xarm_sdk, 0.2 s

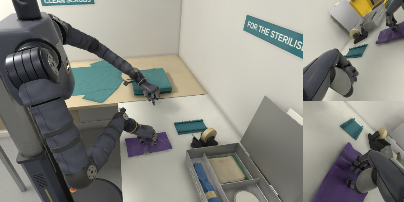R 419 -82 867, 10 0 -99, 99 -4 10, 22, tips 15 28 124, 21 65 126, 4 65 125, -12 65 122, -28 67 109. L 528 165 920, 21 -32 -93, -51 77 -38, 0, tips 21 -44 80, 18 -47 124, 6 -44 74, -10 -40 66, -22 -39 60. Base. Camera 236 -794 1611, 23 80 -56, 96 -28 -1
right.set_servo_cartesian([418.9, -82.5, 866.9, 174.2, -0.2, 87.8])
right.set_gripper_position(196)
right.move_thumb(15.1, 27.7, 123.6)
right.move_index(21.0, 64.9, 125.5)
right.move_middle(4.0, 64.8, 125.1)
right.move_ring(-12.5, 64.9, 121.9)
right.move_little(-27.7, 67.1, 109.0)
left.set_servo_cartesian([528.2, 165.4, 920.3, -157.8, -0.1, -146.8])
left.set_gripper_position(0)
left.move_thumb(21.4, -44.1, 80.4)
left.move_index(17.6, -46.9, 124.2)
left.move_middle(5.9, -43.6, 74.3)
left.move_ring(-10.3, -40.4, 66.1)
left.move_little(-22.1, -38.7, 59.9)
base.move(0.0, 0.0, 0.0)

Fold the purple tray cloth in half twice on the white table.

right.set_servo_cartesian([418.6, -82.6, 862.7, 178.5, -0.2, 87.8])
right.set_gripper_position(149)
right.move_thumb(16.0, 33.3, 123.0)
right.move_index(21.0, 60.9, 124.5)
right.move_middle(4.0, 64.0, 125.0)
right.move_ring(-12.5, 58.9, 121.9)
right.move_little(-27.7, 61.1, 109.0)
left.set_servo_cartesian([528.9, 165.2, 920.0, -157.8, -0.2, -146.8])
left.move_thumb(21.4, -44.2, 80.5)
left.move_index(16.9, -47.0, 124.3)
left.move_middle(6.0, -43.6, 74.3)
left.move_ring(-10.3, -40.4, 66.0)
left.move_little(-21.6, -38.7, 60.3)
